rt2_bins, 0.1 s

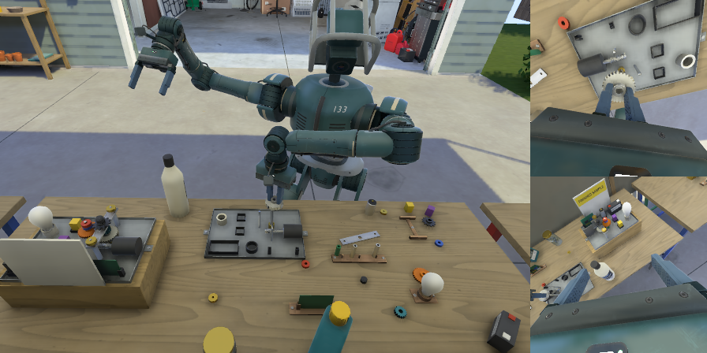R 426 -468 407, 72 7 -69, 9 -100 0, 110. L 407 -18 141, 0 1 -100, 0 -100 -1, 21. Base. Camera 1009 275 743, -69 -38 -61, -49 87 2

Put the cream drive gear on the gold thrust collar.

0 128 128 128 128 128 128 0 128 127 128 128 128 128 217 128 128 128
